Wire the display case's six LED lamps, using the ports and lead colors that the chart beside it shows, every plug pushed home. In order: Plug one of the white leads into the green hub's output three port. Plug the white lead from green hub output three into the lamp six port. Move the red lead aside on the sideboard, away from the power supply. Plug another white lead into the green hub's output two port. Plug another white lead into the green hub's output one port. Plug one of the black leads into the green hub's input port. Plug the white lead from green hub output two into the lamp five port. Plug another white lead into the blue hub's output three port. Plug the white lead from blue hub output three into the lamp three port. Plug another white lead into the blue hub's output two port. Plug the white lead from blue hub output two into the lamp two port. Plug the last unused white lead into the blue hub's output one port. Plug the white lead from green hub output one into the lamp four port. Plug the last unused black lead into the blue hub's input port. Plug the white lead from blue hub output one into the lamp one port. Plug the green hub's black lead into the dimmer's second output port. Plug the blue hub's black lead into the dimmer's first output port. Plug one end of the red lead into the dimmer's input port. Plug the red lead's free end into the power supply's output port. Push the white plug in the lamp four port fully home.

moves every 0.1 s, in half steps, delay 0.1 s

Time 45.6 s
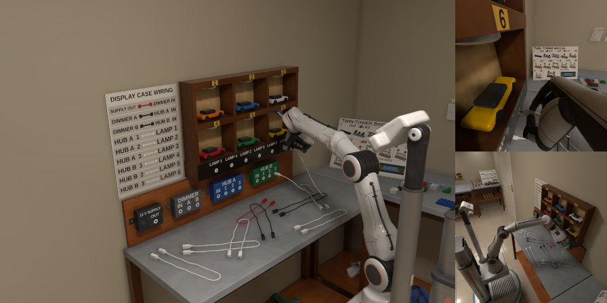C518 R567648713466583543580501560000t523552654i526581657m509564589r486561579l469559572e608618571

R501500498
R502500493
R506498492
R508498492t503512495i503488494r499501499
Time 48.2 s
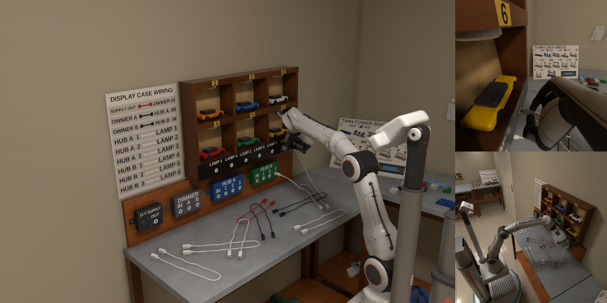C518 R566649714466584543580502560000t524552654i526581657m509564589r485562579l468560572e608619572

R496498501t503516492
R495496503
R493494504
R491494504
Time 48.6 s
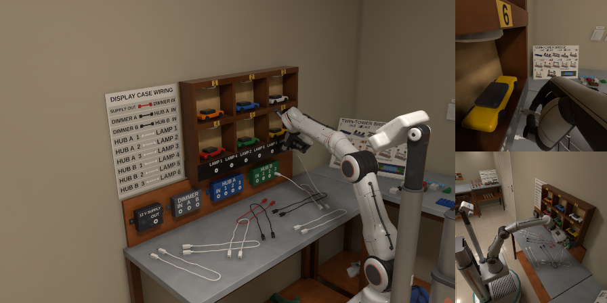C518 R565648715466584543580502560000t524553654i526581657m509564589r485562579l468560572e607619573

R493496504
R493498504
R493498504
hold
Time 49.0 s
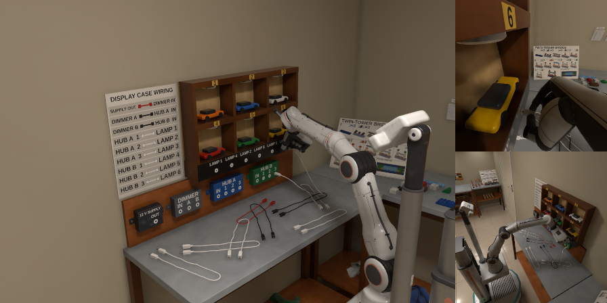C518 R565648715466584543580502560000t523553653i526581657m509564589r485562579l468560572e607620574

hold
hold
R491496504
R489492507
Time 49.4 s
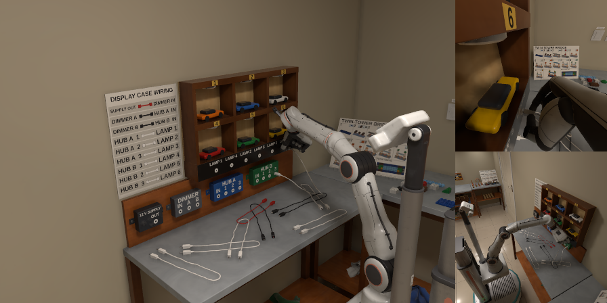C518 R565648715466584543580502560000t523553653i526581657m509564589r485562579l468560572e606620574

R487494507
R485496508
hold
hold
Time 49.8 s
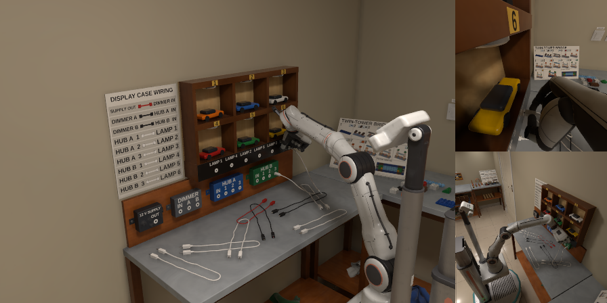C518 R564647716466584543580502560000t521554653i526582657m509564589r485562579l468560572e606621576

hold
R487494505
R486492503
R486492503
R486492503
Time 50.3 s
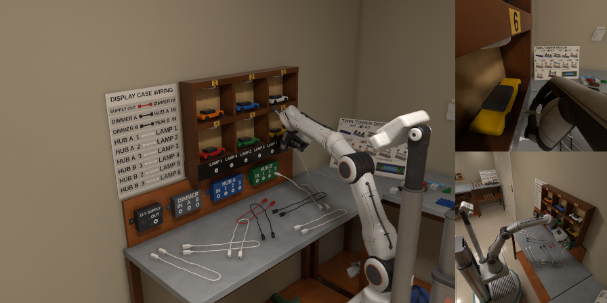C518 R564647716466584543580503560000t521554653i525582657m509564589r485562579l468560572e605621576

hold
R488492503
hold
hold
R494494500t503507497i502490495
